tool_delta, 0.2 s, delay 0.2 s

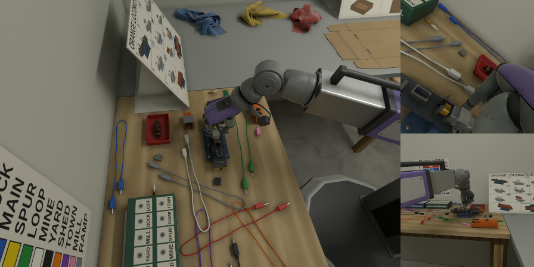R 49 570 384, 0 100 0, -100 0 -5, 2, tips 15 31 122, 16 63 122, 7 33 70, -8 28 64, -17 31 56. Base. Camera 625, 0 83 56, 100 0 0

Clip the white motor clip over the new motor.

R500500501500500500508t500493500i499507501m500500504r500500503l500500505 B500500500
